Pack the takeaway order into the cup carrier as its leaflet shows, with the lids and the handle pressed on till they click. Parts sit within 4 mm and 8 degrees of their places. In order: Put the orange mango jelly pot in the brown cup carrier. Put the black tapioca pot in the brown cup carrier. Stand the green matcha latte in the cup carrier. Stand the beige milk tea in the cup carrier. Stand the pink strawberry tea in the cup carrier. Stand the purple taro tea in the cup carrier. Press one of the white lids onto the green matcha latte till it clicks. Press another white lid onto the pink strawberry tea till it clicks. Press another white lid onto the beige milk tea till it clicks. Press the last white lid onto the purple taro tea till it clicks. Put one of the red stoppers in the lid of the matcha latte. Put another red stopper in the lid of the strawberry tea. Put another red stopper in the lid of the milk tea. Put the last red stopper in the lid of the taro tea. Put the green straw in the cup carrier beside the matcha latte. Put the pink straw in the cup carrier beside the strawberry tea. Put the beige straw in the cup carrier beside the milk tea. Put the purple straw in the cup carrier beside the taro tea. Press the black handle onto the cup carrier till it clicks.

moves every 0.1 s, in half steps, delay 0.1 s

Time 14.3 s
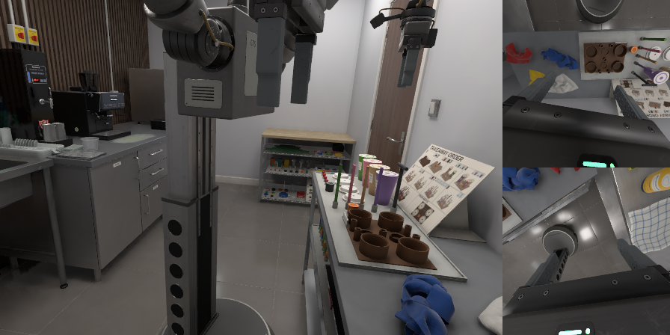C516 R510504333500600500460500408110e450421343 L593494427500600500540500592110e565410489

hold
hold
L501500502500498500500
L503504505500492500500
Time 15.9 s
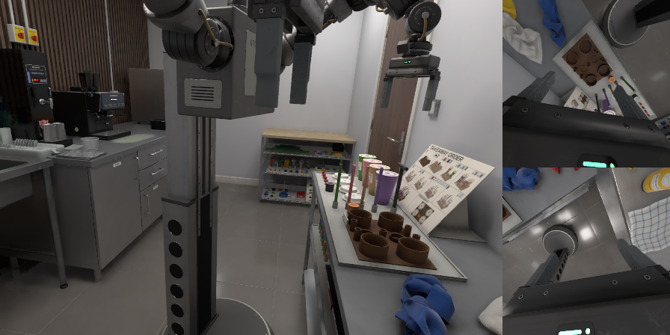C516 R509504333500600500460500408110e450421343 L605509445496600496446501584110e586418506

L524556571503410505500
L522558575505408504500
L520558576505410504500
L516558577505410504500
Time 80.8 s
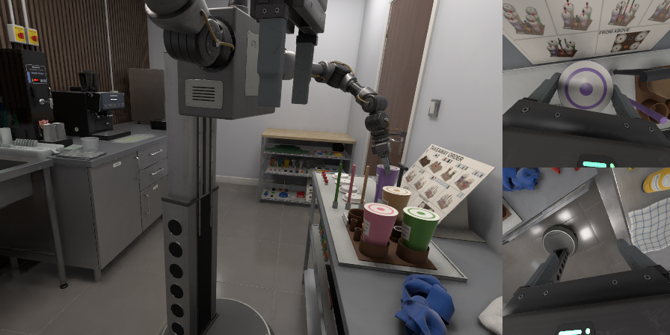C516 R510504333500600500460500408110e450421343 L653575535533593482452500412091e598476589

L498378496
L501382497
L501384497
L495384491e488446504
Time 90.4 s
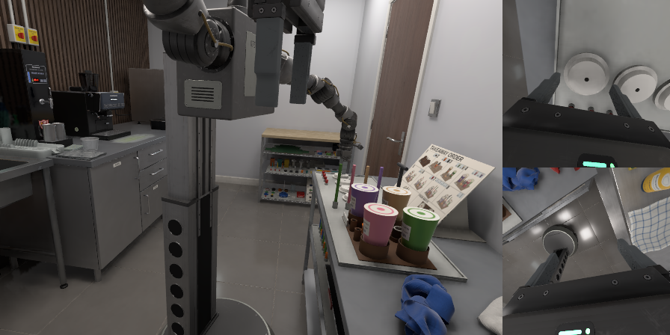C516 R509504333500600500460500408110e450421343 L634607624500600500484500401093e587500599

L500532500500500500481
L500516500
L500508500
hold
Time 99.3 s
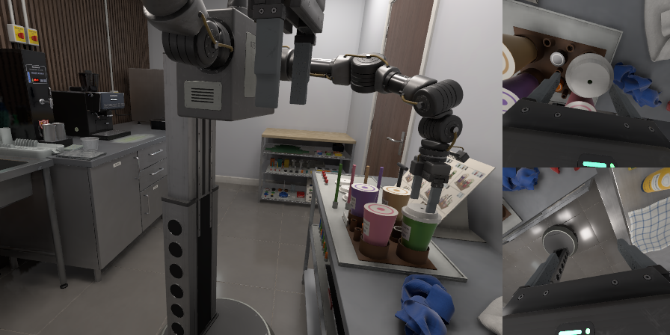C516 R509504332500600500460500408110e450422344 L624572434500600500485500401092e593482483

L504472614e567460630
L503478616e554470626
L502480619e541466623
L500484615e529462614
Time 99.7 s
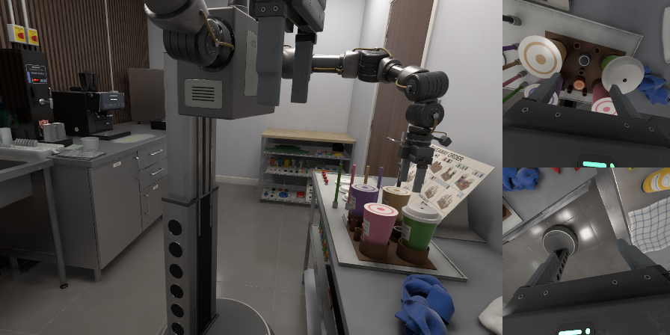C516 R510504333500600500460500408110e450421343 L626565455501600500485500401092e607473509

L503480616
L501484617
L504488618
L504488618
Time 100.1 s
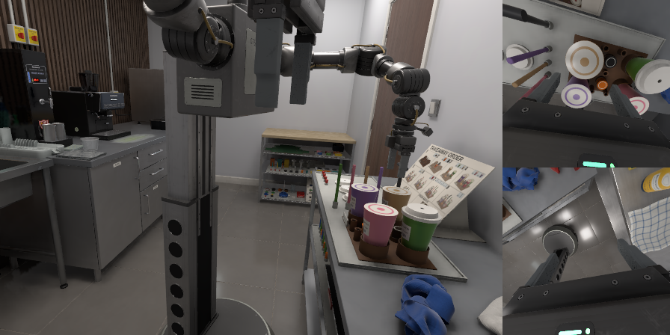C516 R509504332500600500460500408110e450421343 L626562479501600500485500401092e612467533

L504490618
L503492616
L502498614e480490602
L501502617
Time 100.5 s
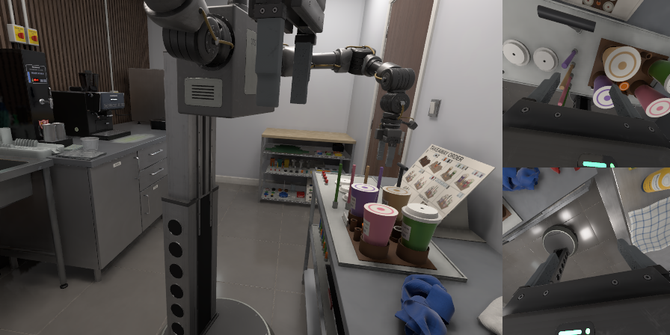C516 R510504333500600500460500408110e450421343 L627559506500600500485500401092e609465561

L502508614
L504516614
L504526614
L503536612
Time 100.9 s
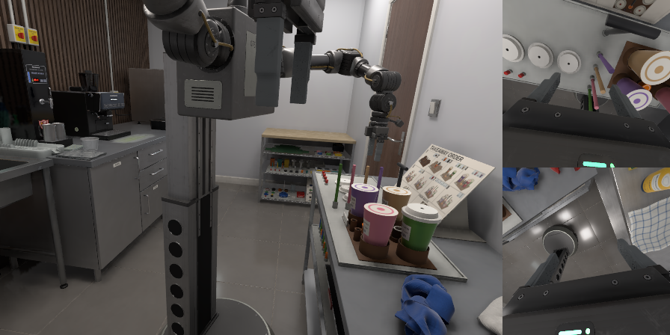C516 R509504333500600500460500408110e450421343 L627561527500600500485500401092e604466576

L503544607
L504550605
L504556600
L503560598
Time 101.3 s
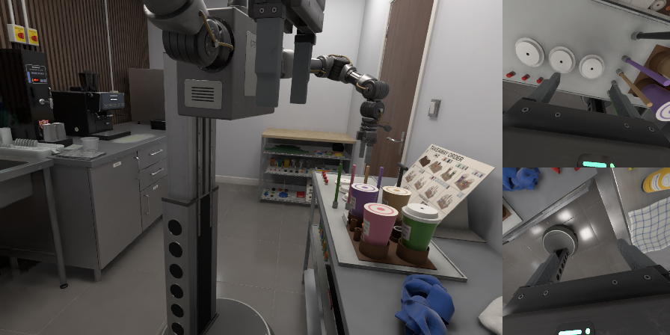C516 R509504333500600500460500408110e450421343 L628571552500600500485500401092e595473594

L503562598
L503562598
L504562597
L502562597
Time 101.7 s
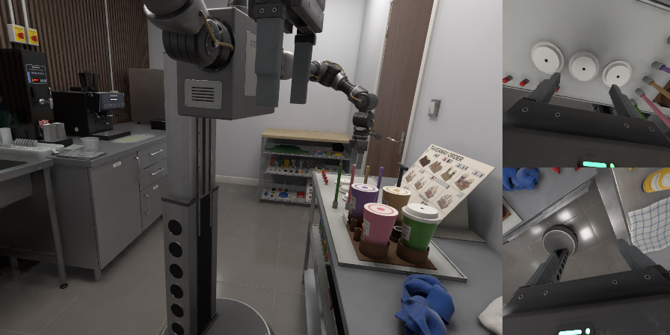C516 R510504333500600500460500408110e450421343 L629582569500600500485500401092e590477600

L504560596
L502558588e482536514
L503552573
L501544554
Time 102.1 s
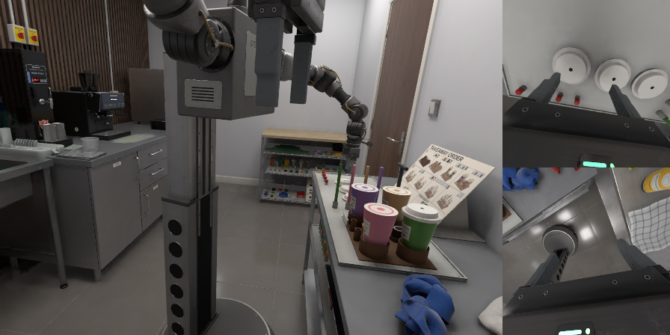C516 R510504333500600500460500408110e450421343 L629596590500600500485500401092e586486604

L502534529
L498522510
hold
hold
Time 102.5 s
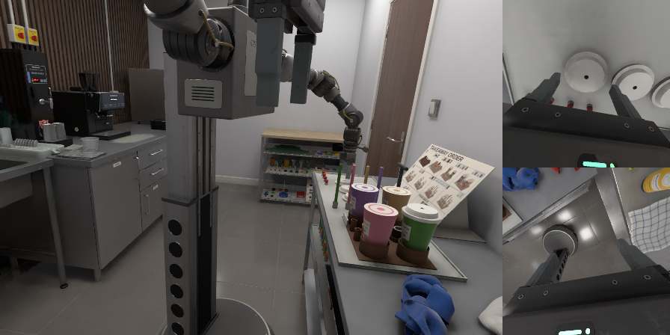C516 R510504333500600500460500408110e450421343 L629603596500600500485500401092e586489603

hold
L501500502
hold
hold
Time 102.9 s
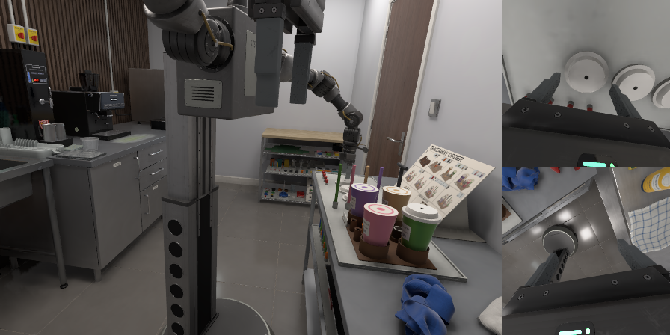C516 R509504333500600500460500408110e450421343 L629603596500600500485500401092e586489603

L501516497
L499532498
L499540498
L501536502
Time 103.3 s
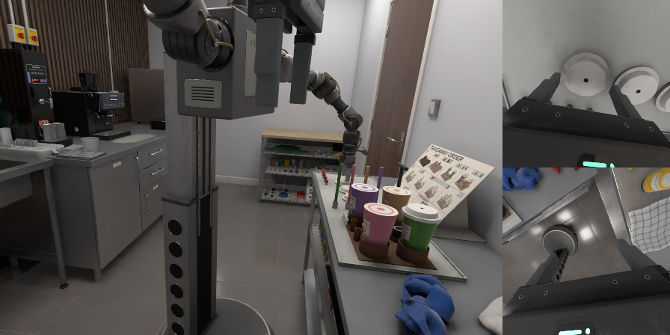C516 R509504333500600500460500408110e450421343 L629607596500600500485500401092e587491602

L500526500
L498514501500502500481
L500506500
L500504500
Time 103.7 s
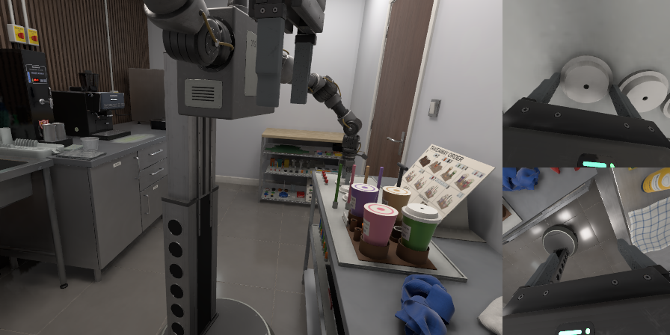C516 R510504333500600500460500408110e450421343 L630612596500600500485500401090e588495599

hold
hold
L500502500
hold
L500502500500500500490
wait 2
L499474498
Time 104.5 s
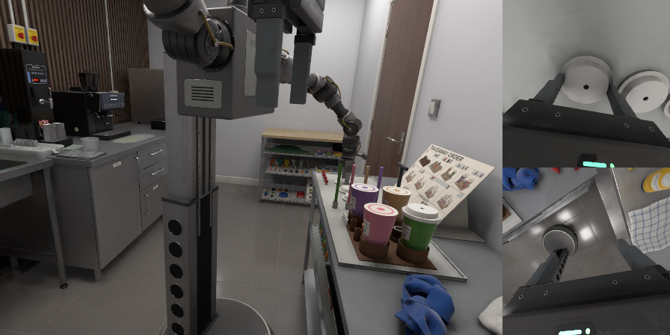C516 R509504333500600500460500408110e450421343 L630612596500600500484500401081e588495599

L498442496
L497410486
L493400470
L489402445
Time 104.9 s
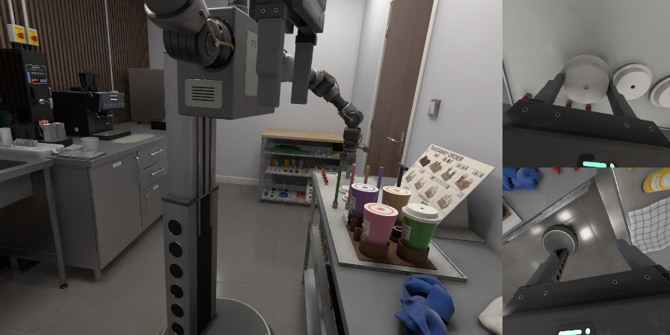C516 R510504333500600500460500408110e450421343 L629599594501600500484500401081e586488604

L485414426
L482430412
L481438406e516470487
L481444401e523476479
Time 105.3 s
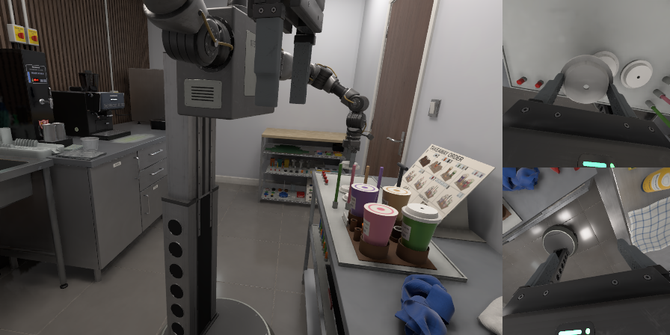C516 R509504333500600500460500408110e450421343 L626582579501600500484500401081e583480608

L480444399e531478472
L478444400
L478442400
L479446398
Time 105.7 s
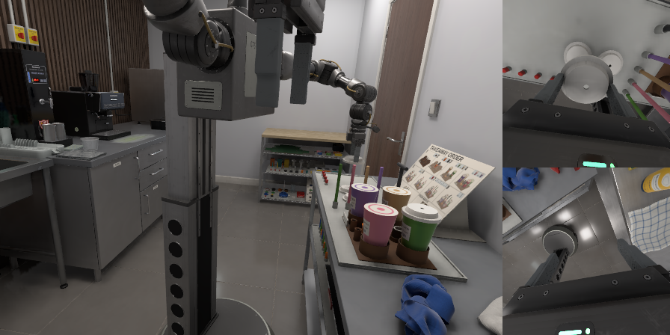C516 R509504333500600500460500408110e450422344 L621569556501600500485500401081e590474601

L479450398
L480458395e546474430
L479464393e548462420
L477472390e547464414
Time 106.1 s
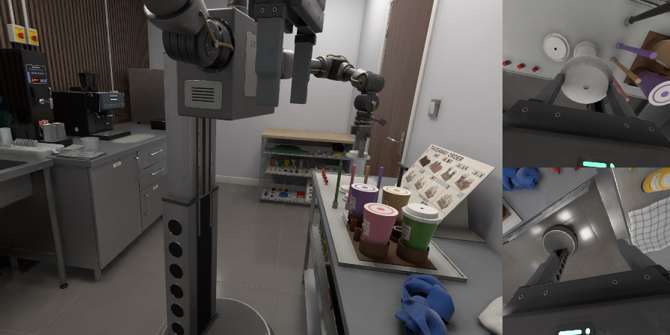C516 R510504333500600500460500408110e450421343 L618561537500600500485500401081e597471592

L477480390e543478407
L476488388e540488401
L478496387e536492394
L477502385e530480386
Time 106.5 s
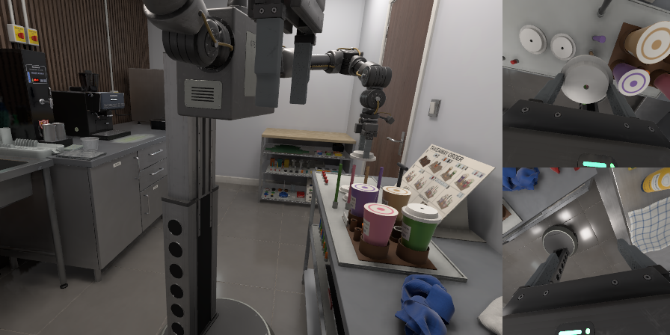C516 R509504333500600500460500408110e450421343 L613557512500600500485500401080e608465567

L477504385e523484381
L476504388e516496390
L476506388e510508392
L477510390e502508385
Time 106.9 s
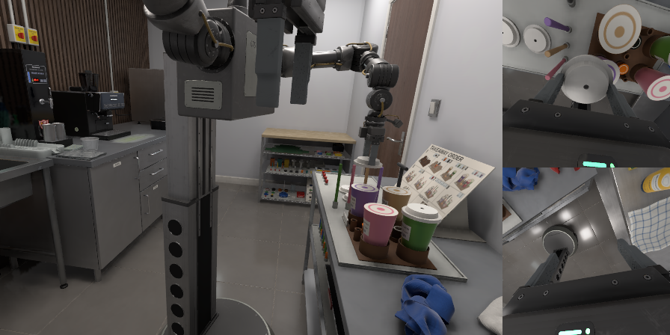C516 R509504333500600500460500408110e450421343 L608558488500600500485500401080e611464543

L477512390
L477512390
L478512387
L478512387
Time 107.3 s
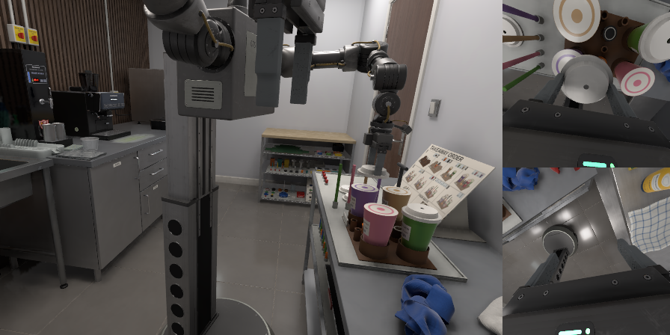C516 R510504333500600500460500408110e450421343 L604561468500600500485500401080e610465525

L477514390
L478514391499498498500
L479516398
L482524416
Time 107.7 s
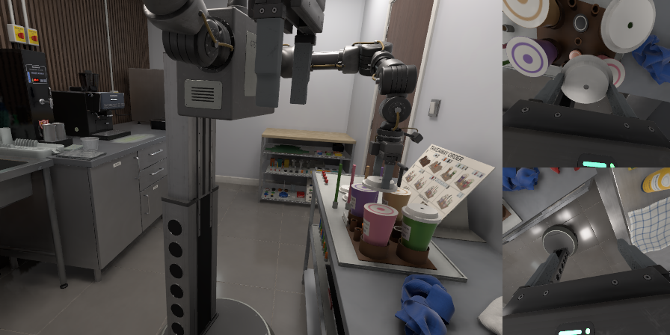C516 R509504333500600500460500408110e450421343 L599564445500600501485501401080e604469503

L487532441
L494534472
L501528493
L501518502
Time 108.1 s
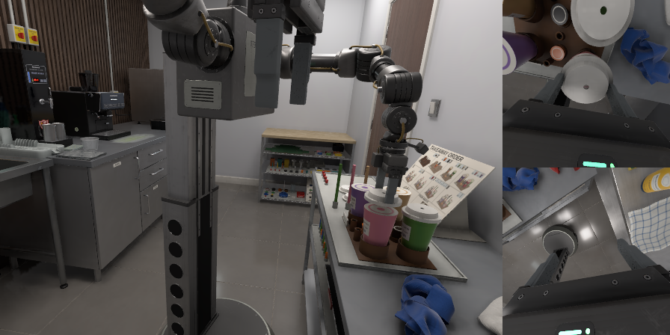C516 R509504332500600500460500408110e450421343 L597570434500600500485500401080e598476490

hold
hold
hold
L500510500
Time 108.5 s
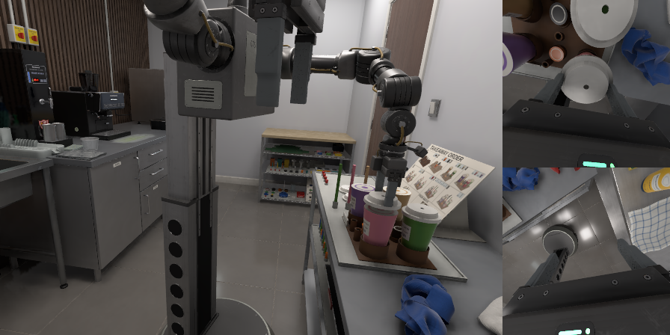C516 R510504333500600500460500408110e450421343 L597571435500600500485500401080e598476490

L501522502
L501528502
L501524502
L501520502
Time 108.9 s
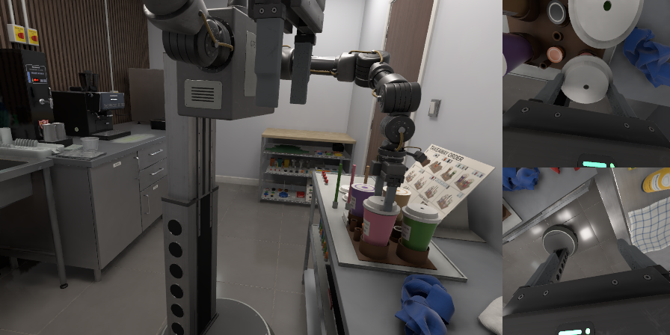C516 R510504333500600500460500408110e450421343 L597575435500600500485500401080e597479489

L498518501
L498514501e497502495
L498512501
L500508500
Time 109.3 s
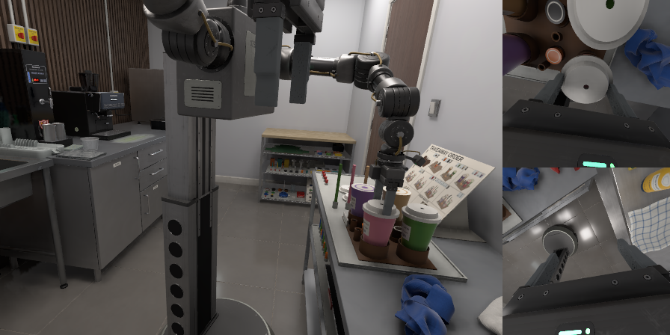C516 R509504333500600500460500408110e450421343 L597578435500600500485500401080e597480489

L500502500
L500500500
hold
hold
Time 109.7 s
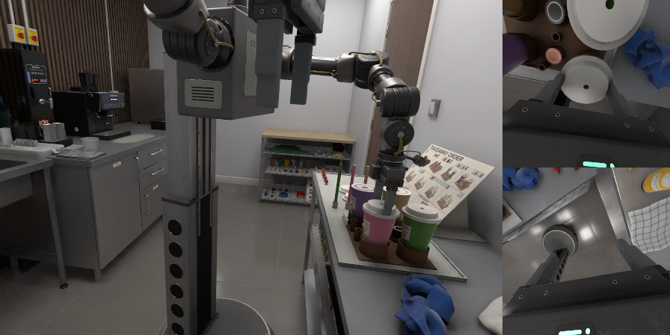C516 R510504333500600500460500408110e450421343 L598578435500600500485500401080e597480489

hold
L498500501500502500514
L500500500500502500512
hold
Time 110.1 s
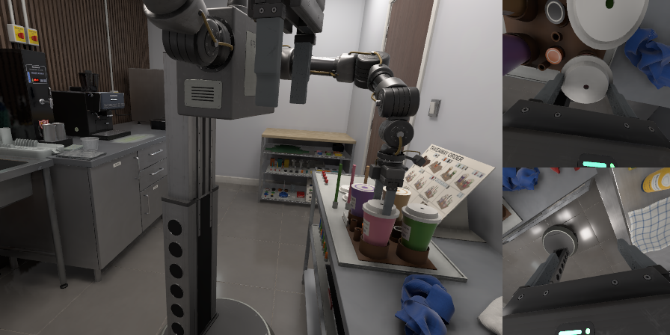C516 R509504333500600500460500408110e450421343 L597578435500600500485500401080e597480489

hold
L498500501
hold
L500484504
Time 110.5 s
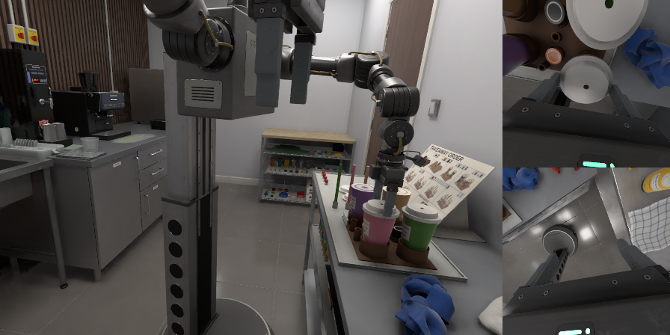C516 R509504333500600500460500408110e450421343 L597578435500600500485500401092e597480489

L502458508
L508440532
L515442567
L521456598
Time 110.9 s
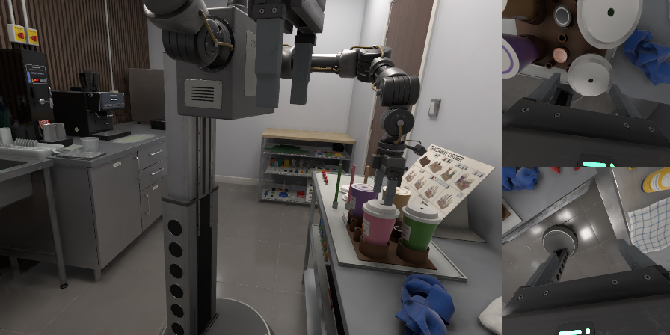C516 R509504332500600500460500408110e450421343 L599568441501600500485500401092e601473496

L525470614
L524482617
L525486618
L523486615501500502500e522480613
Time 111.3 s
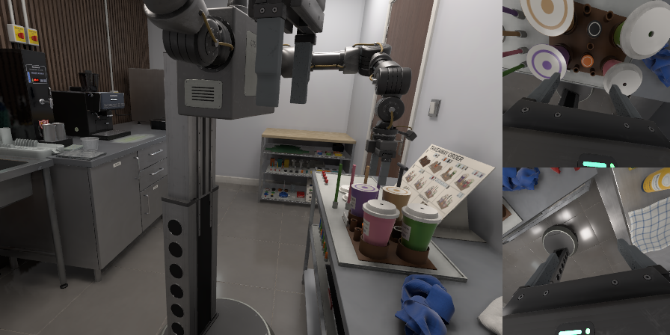C516 R510504333500600500460500408110e450421343 L603563461501600500485500401092e608469513

L523486615e515478612
L523488615e508480612
L525490614
L524494617
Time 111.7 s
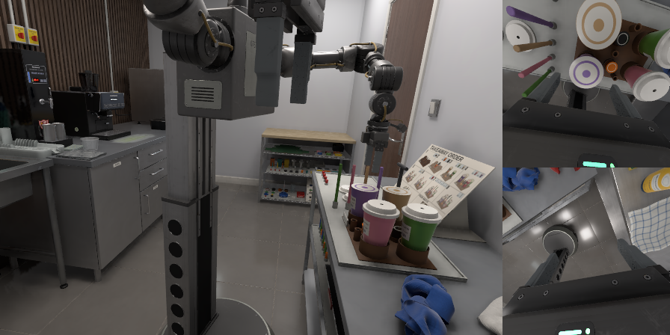C516 R509504333500600500460500408110e450421343 L608561485500600500485500401092e611465537

L524494617
L524496617
L524496617
L523502615e469498603
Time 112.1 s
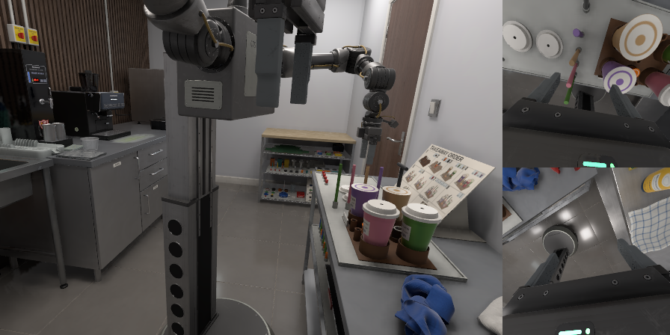C516 R510504333500600500460500408110e450421343 L613560509500600500485500401092e609464561

L523512615
L524526612
L524540608
L522554601
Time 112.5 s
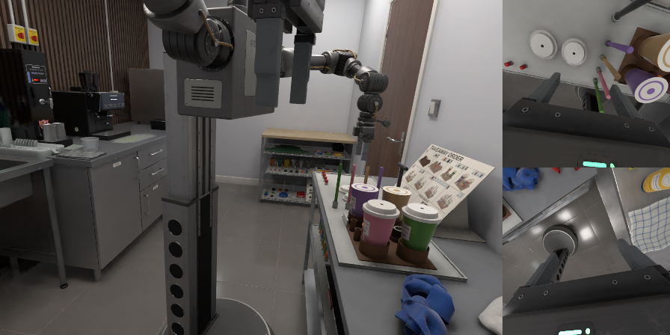C516 R509504333500600500460500408110e450421343 L618563532500600500485500401092e602466581

L518566593
L518576584
L516586577
L516590573
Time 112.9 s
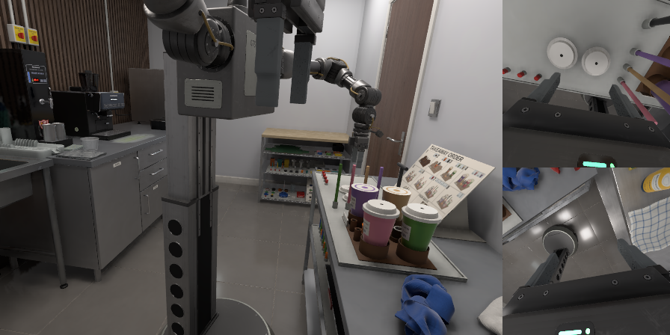C516 R509504333500600500460500408110e450421343 L622577551499600500485500401092e595473593

L514588569
L512582561
L510574553e489548508
L507556535e489544506
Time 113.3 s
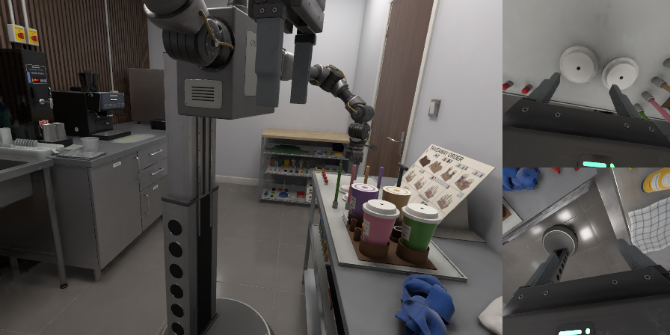C516 R510504333500600500460500408110e450421343 L624595565499600500485500401092e593482596

L503540519
L503522505
L500510500
hold
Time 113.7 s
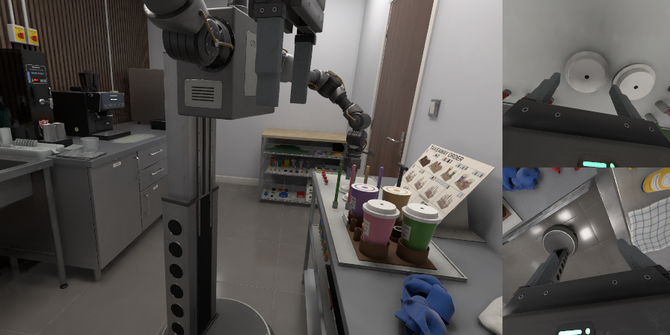C516 R510504333500600500460500408110e450421343 L625603569500600500485500401092e592489596

hold
hold
L502516499
L502532499
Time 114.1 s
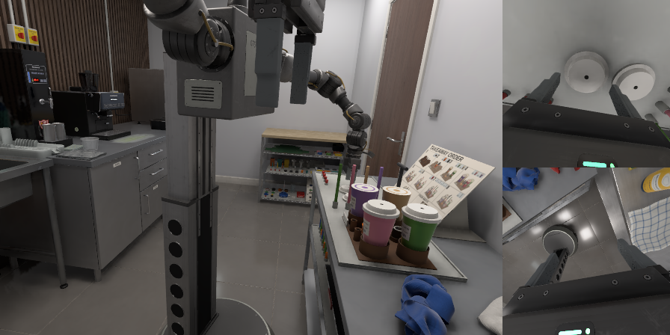C516 R509504333500600500460500408110e450421343 L625603568500600500485500401092e592489596

L500540500
L500536500
L500526500
L500514500500500500481
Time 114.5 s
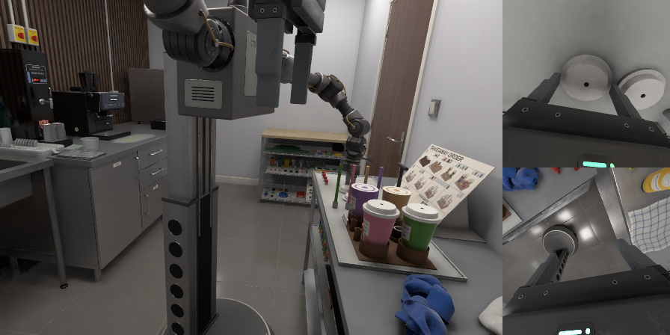C516 R510504333500600500460500408110e450421343 L625610568500600500485500401092e593494593

L498506501
L500504500
hold
L500502500
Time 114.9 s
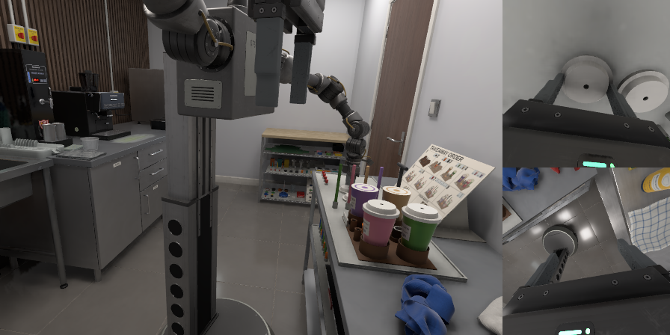C516 R509504333500600500460500408110e450421343 L625612568500600500485500401080e593495592

hold
hold
L500502500500500500490
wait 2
L499472498
L500438496
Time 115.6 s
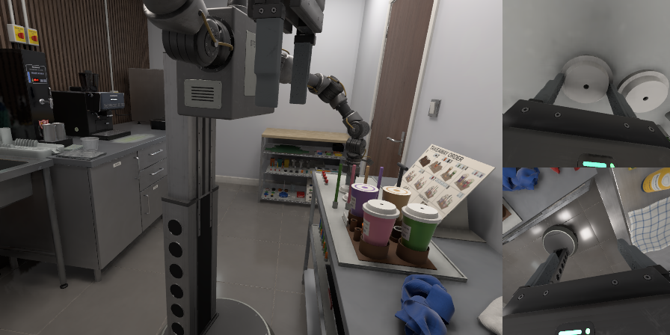C516 R509504333500600500460500408110e450421343 L625612568500600500485500401080e593495592

L502406487
L499394478
L500390462e499442512
L504394448
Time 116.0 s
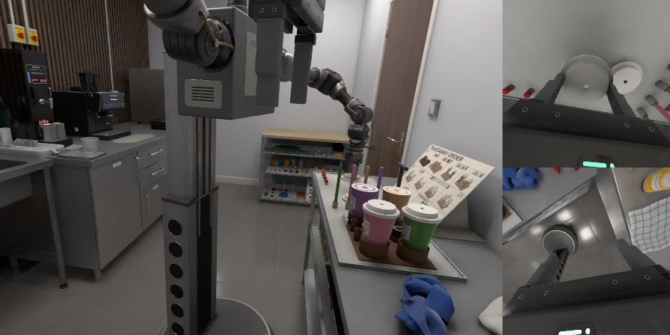C516 R509504333500600500460500408110e450421343 L625592565500600500485500401080e591486598

L505400434
L505408425
L505418416
L505428407
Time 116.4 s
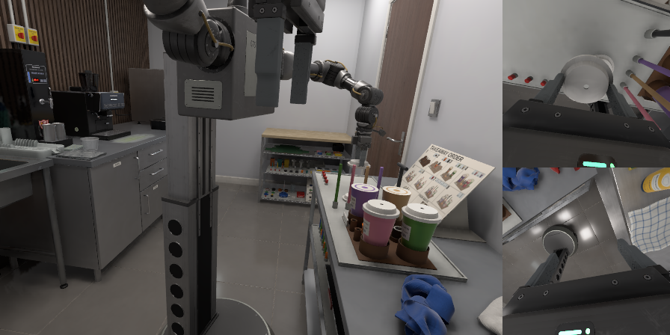C516 R510504333500600500460500408110e450421343 L626572551500600500485500401080e594476596

L508440396
L507454390e546462412
L507470385e545460401
L508482383e541474394
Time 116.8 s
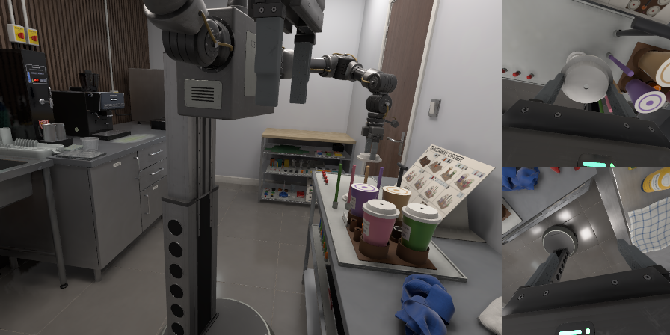C516 R509504333500600500460500408110e450421343 L628561530500600500485500401080e602470582

L508494383e536492393
L507498381499500498500
L508504383
L507506381
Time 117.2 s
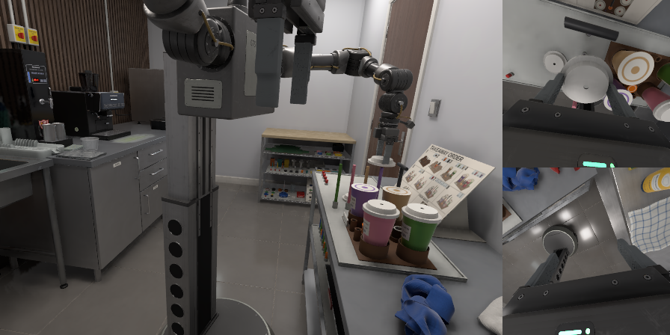C516 R510504333500600500460500408110e450421343 L629560506500600500485500401080e609467561

L507512385
L507518390
L506532413
L504542444
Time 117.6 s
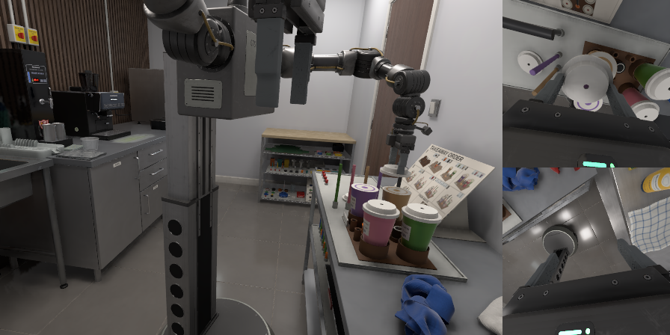C516 R509504332500600500460500408110e450421343 L631564481500600500485500401080e612471533

L502542474
L502532495
L499518503
hold
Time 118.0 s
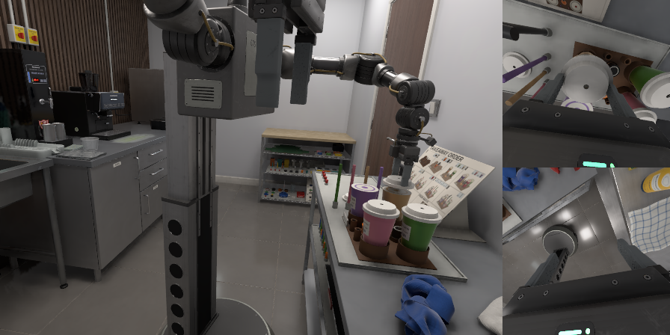C516 R510504333500600500460500408110e450421343 L631571477500600500485500401080e611476529

L500500500
hold
hold
hold
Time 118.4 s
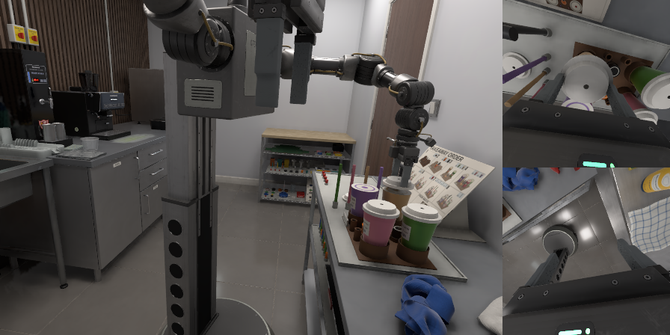C516 R509504333500600500460500408110e450421343 L631571477500600500485500401080e611476529

hold
L500512500
L500524500
L498528501
